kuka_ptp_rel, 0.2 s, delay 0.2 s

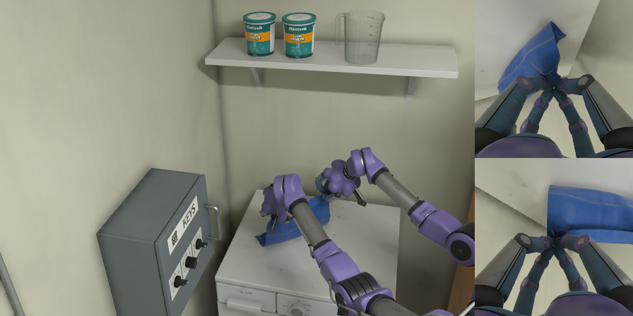R joints 56 -13 51 147 80 112, 915 -104 1024, 64 4 -77, 45 79 41, 5, tips 0 -13 178, 11 1 177, 0 11 176, -10 -1 175. L joints 56 -8 50 27 -80 -65, 917 107 1019, 61 -21 -76, 11 98 -18, 4, tips 0 13 177, 12 -1 176, 0 -11 176, -9 1 175. Camera -309 838 2087, 77 -37 -51, -46 -88 -6

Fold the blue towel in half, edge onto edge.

R: PTP_REL {A1 -1.65, A2 -0.08, A3 1.22, A4 -2.02, A5 5.99, A6 -2.39}
R: GRIP(0.0)
R: SET_thumb({thumb_x 0.0, thumb_y 1.2, thumb_z -0.2})
R: SET_index({index_x -2.1, index_y 0.0, index_z -1.1})
R: SET_middle({middle_x 0.0, middle_y -2.2, middle_z -1.1})
R: SET_ring({ring_x 2.3, ring_y 0.0, ring_z -1.1})
L: PTP_REL {A1 -1.68, A2 -0.19, A3 1.28, A4 2.28, A5 -5.67, A6 1.74}
L: GRIP(0.0)
L: SET_thumb({thumb_x 0.0, thumb_y -2.1, thumb_z -1.0})
L: SET_index({index_x -2.2, index_y 0.1, index_z -1.9})
L: SET_middle({middle_x 0.1, middle_y 2.3, middle_z -1.9})
L: SET_ring({ring_x 2.3, ring_y 0.1, ring_z -1.9})
